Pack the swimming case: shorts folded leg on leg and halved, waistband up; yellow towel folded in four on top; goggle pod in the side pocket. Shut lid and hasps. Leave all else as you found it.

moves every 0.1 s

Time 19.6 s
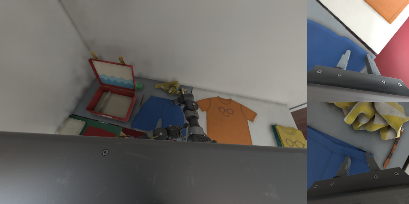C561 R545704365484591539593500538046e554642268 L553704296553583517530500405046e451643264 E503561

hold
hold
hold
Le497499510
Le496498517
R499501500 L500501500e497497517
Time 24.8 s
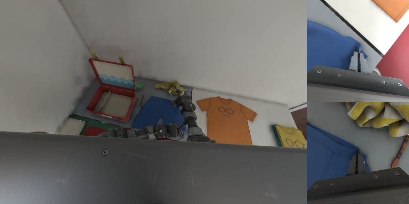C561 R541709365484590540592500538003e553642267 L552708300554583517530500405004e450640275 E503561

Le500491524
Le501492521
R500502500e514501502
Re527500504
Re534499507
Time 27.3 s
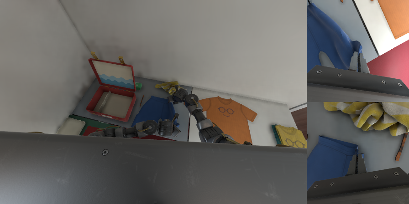C561 R534698365486593535598507521003e570639276 L536686303544586526564490424004e437642276 E503561

R489493502497509503500 L474485506496484500500
R487493502497510503500 L472487506496482500500
R486493502497511503500 L470488507496481500500
R484493503496511502500 L467488508496481500500
R484493503496511502500 L465489508496480499500
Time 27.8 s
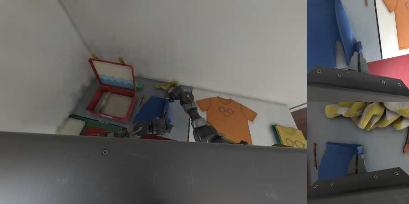C561 R527694366487594532599513503003e563638278 L521679307535588532584485448004e429644269 E503561

R483494503496512503500 L464491509496480499500
R484496503496512503500 L464493509495480499500
R484497503497512503500 L465496508495480499500
R484499503497511503500 L467498508494481499500
R484501502497511502500 L467502509494482498500
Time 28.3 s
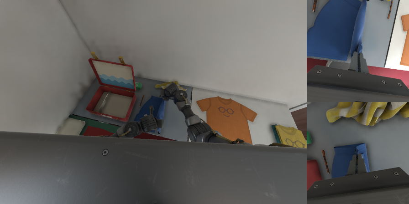C561 R519693367488595528597517482003e555637281 L503677311526590534596480480004e421645262 E503561

R484501503497511502500 L468505508493483497500
R484502502497511502500e491494509 L468507507493483497500
R484503503497511503500e491494510 L468508507493483497500
R485504503497511503500 L469510508494484497500
R486505502497510502500 L472511508494484497500
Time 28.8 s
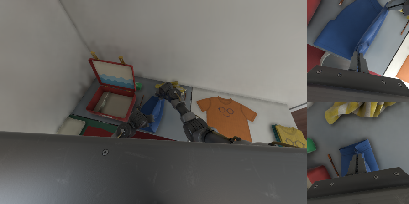C561 R511694369489596525591519464003e550634285 L488681315523593530596473510004e424646244 E503561

R488504502498510502500 L474511507494485497500
R489504502498510502500 L476511506494485497500
R492504501498509502500 L479512505494487498500
R493505501498508501500 L481513505494488499500
R493506502499507501500 L483513505495489499500
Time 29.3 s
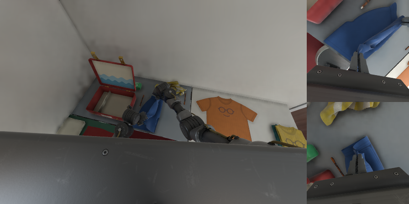C561 R506696370491597523584520449003e545631288 L477687318520595525589472535004e434646234 E503561

R493506502499506501500 L484514504495490499500
R494506501499506501500 L485515503496490498500
R494506501498506501500 L487514503496491498500
R495506501499506501500e496494507 L488514502496491499500
R496506501499506501500e498494507 L489514503496492499500
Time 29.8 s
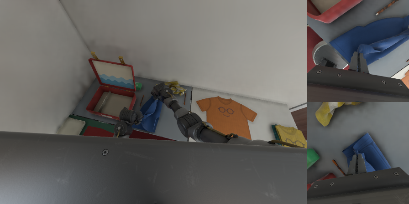C561 R503700370491597522578520441003e542629290 L470694319519596521582473551004e442645232 E503561

R497506501499505501500e500495506 L490514503496492499500
R497505501499505501500e498496506 L492513503497493499500
R498505500499504501500e498496505 L493511502497493499500
R498504500499504501500e499497505 L494510501497494499500
R499503500 L497506500
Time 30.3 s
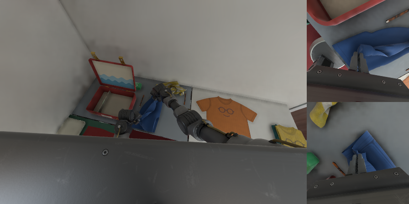C561 R502702371491597521573521435003e541627293 L467700320519597517575474561004e447644233 E503561

hold
hold
hold
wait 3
L500500500
Le494501501
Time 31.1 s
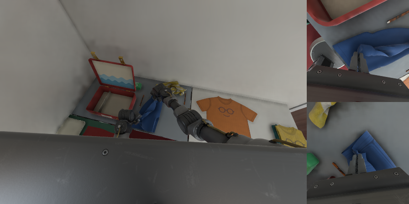C561 R502703371491597521573521435003e542627293 L467700320519597517575474561004e447644233 E503561

hold
Le489502504
hold
Le489502508
Le490502510
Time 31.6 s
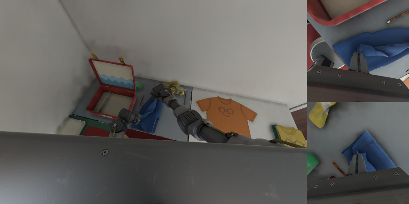C561 R502703371491597521573521435003e541627293 L466701320519597518575474561004e442645235 E503561

Le488503512
Le489502512
Le487502514
Le484502516
Le482502517
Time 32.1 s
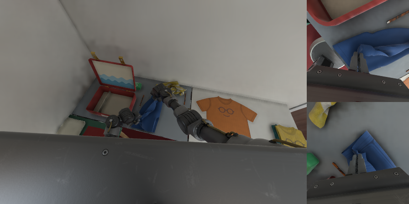C561 R502703371491597521573521435003e542627293 L466700320519597518575474561004e434646242 E503561

Le478501520
Le474499521
R500500500499501500500 L500502500499500498500e475499518
R501501500 L501503499500500496500e482499509
R501502500499501499500 L502504499500500493500e485499501
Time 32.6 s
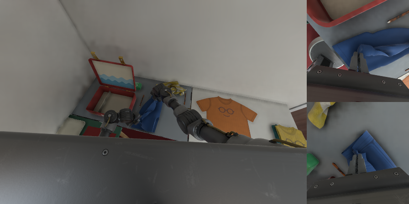C561 R502703371492598520573520434003e541626294 L467701320522596518574472561004e423646250 E503561

R502502499499502498500 L503504499500501490500e485498498
R502502499498502498500 L503505499500501489500e485498497
R502503500498502498500 L502506499501501488500e488499494
R502503500498502498500 L502506499501501489500
R502503499 L502504499501501491500
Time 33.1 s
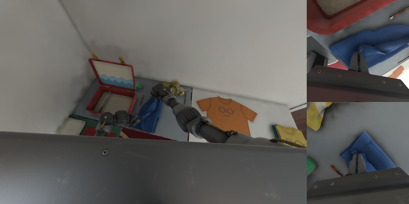C561 R503704370495598517571515431003e540624296 L468704320540590518568458560004e417645248 E503561

R502502499499501499500 L502502500500500494500
L501501499500500497500
hold
hold
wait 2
R500500500500500500532 L500500500500500500532
